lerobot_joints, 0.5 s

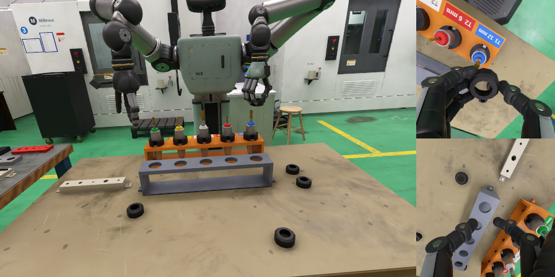R joints 131 28 -134 86 -70 36 -69, 597 -257 268, 0 1 -100, -87 -49 -1, 23, tips 0 -21 145, 23 103 129, 0 20 147, -23 103 129. L joints 138 41 -117 135 -70 30 118, 383 178 262, 0 -1 -100, -46 89 -1, 43, tips 0 28 144, 23 -22 145, 0 -32 147, -23 -23 146. Torso joints 676. Base. Camera 1265 -28 450, -93 0 -36, 2 100 -5
{"right_j1.pos": 130.7, "right_j2.pos": 28.4, "right_j3.pos": -134.0, "right_j4.pos": 85.9, "right_j5.pos": -70.1, "right_j6.pos": 36.5, "right_j7.pos": -69.3, "right_grip.pos": 18, "right_thumb_x.pos": 0.0, "right_thumb_y.pos": -21.5, "right_thumb_z.pos": 145.0, "right_index_x.pos": 23.0, "right_index_y.pos": 102.7, "right_index_z.pos": 129.1, "right_middle_x.pos": 0.0, "right_middle_y.pos": 19.5, "right_middle_z.pos": 146.9, "right_ring_x.pos": -23.0, "right_ring_y.pos": 102.7, "right_ring_z.pos": 129.1, "left_j1.pos": 138.4, "left_j2.pos": 41.4, "left_j3.pos": -116.8, "left_j4.pos": 134.8, "left_j5.pos": -69.7, "left_j6.pos": 29.7, "left_j7.pos": 117.7, "left_grip.pos": 34, "left_thumb_x.pos": 0.0, "left_thumb_y.pos": 28.1, "left_thumb_z.pos": 144.0, "left_index_x.pos": 23.0, "left_index_y.pos": -21.9, "left_index_z.pos": 145.0, "left_middle_x.pos": 0.0, "left_middle_y.pos": -32.1, "left_middle_z.pos": 147.0, "left_ring_x.pos": -23.0, "left_ring_y.pos": -23.4, "left_ring_z.pos": 145.8, "t1.pos": 676.1, "forward.pos": 0.0, "left.pos": 0.0, "turn_left.pos": 0.0}

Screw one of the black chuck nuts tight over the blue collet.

{"right_j1.pos": 130.8, "right_j2.pos": 28.5, "right_j3.pos": -134.0, "right_j4.pos": 86.0, "right_j5.pos": -70.2, "right_j6.pos": 36.5, "right_j7.pos": -69.3, "right_grip.pos": 18, "right_thumb_x.pos": 0.0, "right_thumb_y.pos": -21.7, "right_thumb_z.pos": 144.9, "right_index_x.pos": 23.0, "right_index_y.pos": 102.4, "right_index_z.pos": 129.4, "right_middle_x.pos": 0.0, "right_middle_y.pos": 19.6, "right_middle_z.pos": 146.9, "right_ring_x.pos": -23.0, "right_ring_y.pos": 102.8, "right_ring_z.pos": 129.3, "left_j1.pos": 131.8, "left_j2.pos": 37.9, "left_j3.pos": -115.8, "left_j4.pos": 136.6, "left_j5.pos": -66.9, "left_j6.pos": 22.8, "left_j7.pos": 130.4, "left_grip.pos": 22, "left_thumb_x.pos": 0.0, "left_thumb_y.pos": 6.8, "left_thumb_z.pos": 136.9, "left_index_x.pos": 23.0, "left_index_y.pos": -14.6, "left_index_z.pos": 143.0, "left_middle_x.pos": 0.0, "left_middle_y.pos": -10.1, "left_middle_z.pos": 141.7, "left_ring_x.pos": -23.0, "left_ring_y.pos": -13.8, "left_ring_z.pos": 143.3, "t1.pos": 675.6, "forward.pos": -0.1, "left.pos": -0.1, "turn_left.pos": 0.0}
